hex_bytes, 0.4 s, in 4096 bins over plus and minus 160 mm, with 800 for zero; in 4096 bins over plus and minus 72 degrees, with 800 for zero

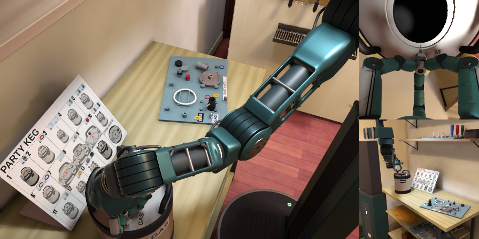R -123 653 311, 1 100 0, 85 -1 -52, 14, tips 0 -14 136, 16 9 136, -11 6 136. Base. Camera 1705, 0 73 68, 100 0 0

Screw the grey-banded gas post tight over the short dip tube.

8027FC7FD80A7FAA13FFF80081D7ED7D37E37D982A7EA7E1800800800
